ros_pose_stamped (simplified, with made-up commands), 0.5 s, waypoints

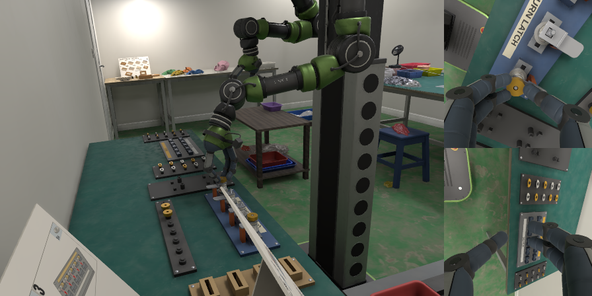R 224 -198 249, 47 7 -88, 87 12 48, 26, tips 0 -22 145, 12 21 147, -12 21 147. L 432 163 69, -4 0 -100, 92 38 -4, 14, tips 0 15 144, 12 -17 146, -12 -16 146. Base. Camera 706 1007 450, -30 -90 -31, -94 33 -6
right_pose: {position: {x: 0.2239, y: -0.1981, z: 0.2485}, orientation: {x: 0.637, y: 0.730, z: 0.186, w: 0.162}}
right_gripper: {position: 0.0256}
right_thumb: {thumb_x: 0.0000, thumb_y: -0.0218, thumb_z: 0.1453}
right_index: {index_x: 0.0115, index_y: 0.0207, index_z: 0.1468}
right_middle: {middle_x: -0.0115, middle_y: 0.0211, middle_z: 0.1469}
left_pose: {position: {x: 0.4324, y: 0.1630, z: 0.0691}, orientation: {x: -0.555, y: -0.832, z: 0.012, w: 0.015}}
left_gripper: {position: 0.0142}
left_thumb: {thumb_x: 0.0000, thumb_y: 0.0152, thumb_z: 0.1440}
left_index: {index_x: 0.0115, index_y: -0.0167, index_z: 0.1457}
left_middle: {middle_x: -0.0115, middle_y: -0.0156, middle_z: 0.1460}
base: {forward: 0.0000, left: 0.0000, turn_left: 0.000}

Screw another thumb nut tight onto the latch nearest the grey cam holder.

right_pose: {position: {x: 0.2240, y: -0.1983, z: 0.2485}, orientation: {x: 0.637, y: 0.730, z: 0.186, w: 0.162}}
right_gripper: {position: 0.0255}
right_index: {index_x: 0.0115, index_y: 0.0204, index_z: 0.1467}
right_middle: {middle_x: -0.0115, middle_y: 0.0208, middle_z: 0.1469}
left_pose: {position: {x: 0.4338, y: 0.1623, z: 0.0690}, orientation: {x: -0.728, y: -0.685, z: 0.007, w: 0.009}}
left_gripper: {position: 0.0004}
left_thumb: {thumb_x: 0.0000, thumb_y: -0.0027, thumb_z: 0.1361}
left_index: {index_x: 0.0115, index_y: -0.0027, index_z: 0.1406}
left_middle: {middle_x: -0.0115, middle_y: -0.0004, middle_z: 0.1398}
